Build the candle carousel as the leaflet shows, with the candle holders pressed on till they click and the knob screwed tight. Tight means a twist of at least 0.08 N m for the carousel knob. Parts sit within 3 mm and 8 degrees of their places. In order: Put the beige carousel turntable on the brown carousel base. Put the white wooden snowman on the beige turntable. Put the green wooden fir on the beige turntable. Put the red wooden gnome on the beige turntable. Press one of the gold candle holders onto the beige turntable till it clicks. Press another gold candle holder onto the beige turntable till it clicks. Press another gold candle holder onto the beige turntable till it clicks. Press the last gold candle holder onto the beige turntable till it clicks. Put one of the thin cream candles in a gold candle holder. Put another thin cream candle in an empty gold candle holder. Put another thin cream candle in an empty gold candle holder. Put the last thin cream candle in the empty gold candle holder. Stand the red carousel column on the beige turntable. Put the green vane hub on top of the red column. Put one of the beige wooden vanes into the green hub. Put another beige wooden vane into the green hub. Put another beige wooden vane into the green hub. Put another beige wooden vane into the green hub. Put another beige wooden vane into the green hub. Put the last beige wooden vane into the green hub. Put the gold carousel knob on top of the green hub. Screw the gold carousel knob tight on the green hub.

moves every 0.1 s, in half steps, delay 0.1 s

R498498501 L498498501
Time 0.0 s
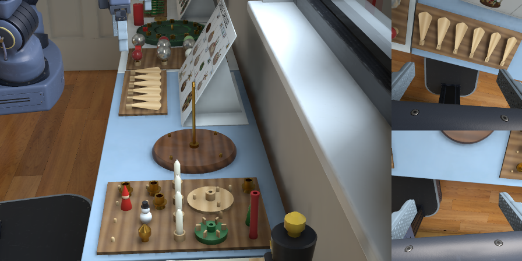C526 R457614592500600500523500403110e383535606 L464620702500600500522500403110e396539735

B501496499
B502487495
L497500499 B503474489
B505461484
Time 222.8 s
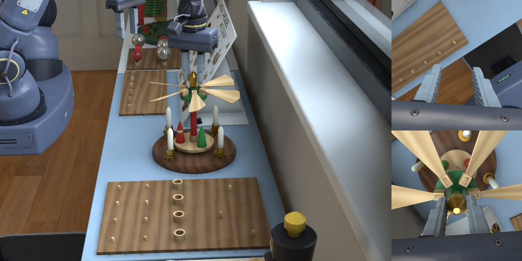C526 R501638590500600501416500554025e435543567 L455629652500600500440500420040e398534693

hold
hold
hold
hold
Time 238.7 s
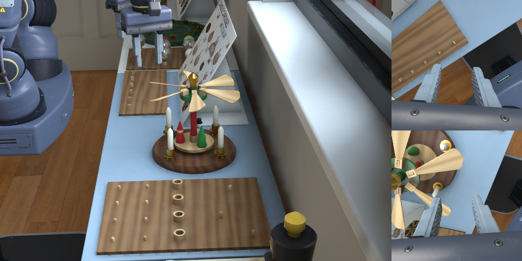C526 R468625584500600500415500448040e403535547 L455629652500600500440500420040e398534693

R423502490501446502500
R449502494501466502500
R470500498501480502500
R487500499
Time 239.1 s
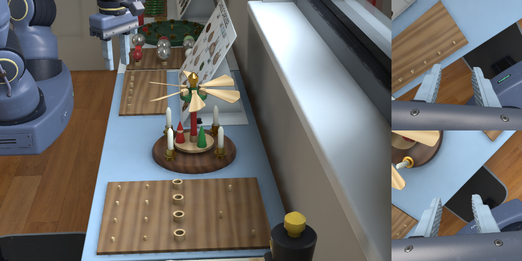C526 R454626582500600500438500421040e393535543 L455629652500600500440500420040e398534693

hold
hold
hold
hold
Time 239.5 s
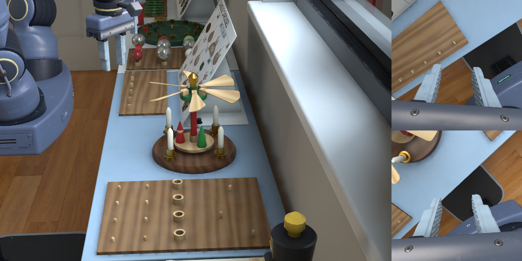C526 R454626581500600500440500420040e393535543 L455629652500600500440500420040e398534693

hold
hold
hold
hold
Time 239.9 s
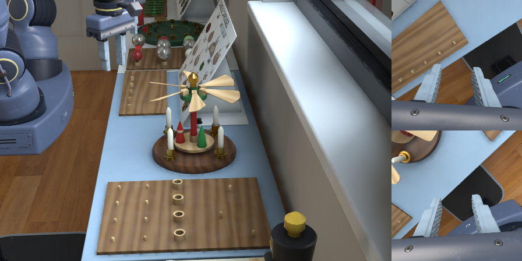C526 R454626581500600500439500420040e393535543 L455629652500600500440500420040e398534693

hold
hold
hold
hold
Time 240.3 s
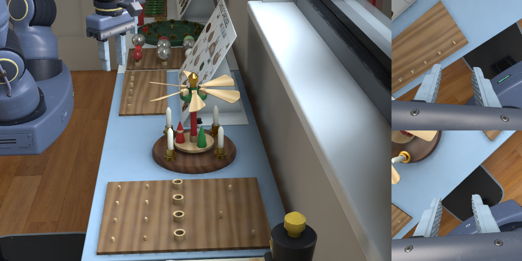C526 R454626581500600500439500420040e393535543 L455629652500600500440500420040e398534693

done
